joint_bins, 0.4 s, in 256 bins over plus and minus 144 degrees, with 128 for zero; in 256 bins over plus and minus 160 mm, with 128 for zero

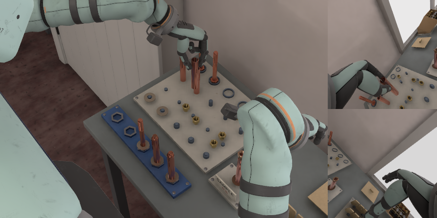R joints 31 13 -18 121 62 -142 86, 449 -130 269, 0 0 -100, 100 0 0, 81, tips 13 -10 103, 18 89 104, 3 90 105. L joints 33 49 -34 99 75 -68 43, 505 201 183, -7 -22 -97, -95 32 0, 5, tips 13 -26 105, 13 -50 106, 6 -38 53. Torso joints 377. Base. Camera 2 -404 998, 35 52 -78, 80 -61 -4

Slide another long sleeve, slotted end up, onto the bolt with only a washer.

128 128 128 128 128 128 128 255 128 128 128 128 128 128 128 128 128 120 137 131 150 122 122 150 0 128 128 128 128 128 128 128 128 128 128 128 128 128
